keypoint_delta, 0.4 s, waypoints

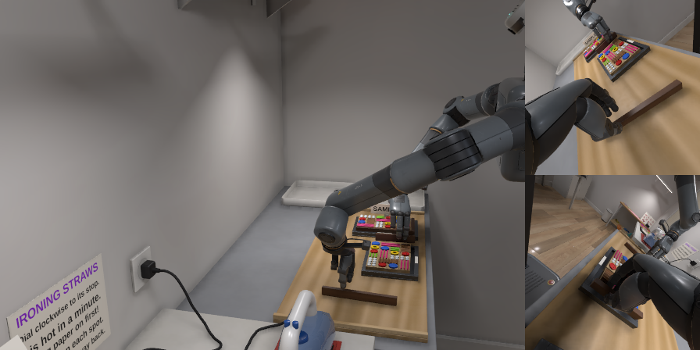R 445 643 1576, -4 99 -12, -23 -13 -96, 7, tips 17 35 123, 25 59 124, 6 59 124, -14 43 56. L 205 642 1263, 0 100 0, -35 0 -94, 21, tips 17 -28 124, 25 -66 125, 6 -66 125, -13 -40 67. Base. Camera 709, -1 26 97, 100 3 0

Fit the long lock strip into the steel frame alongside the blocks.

R501508499494499483497499497t501509497i500495498m500496498r500500500 L500527500501500505499500496t500499500i500502500m500502500r500500501 B500500500
